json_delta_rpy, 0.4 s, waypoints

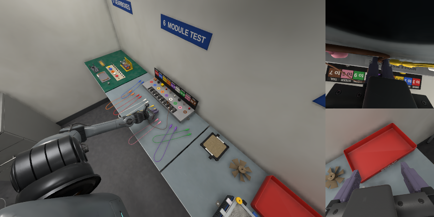R 454 -431 225, 68 -30 -67, -41 -91 0, 94. L 497 495 19, 86 10 -50, -11 99 0, 11. Base. Head 50 55. Camera 206 56 799, 37 45 -82, 77 -64 0

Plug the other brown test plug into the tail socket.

{"left": {"position": {"x": -0.1, "y": 0.0, "z": 18.0}, "grip": 0.00}, "base": {"forward": 0.1, "left": -0.1, "turn_left": 0.0}}
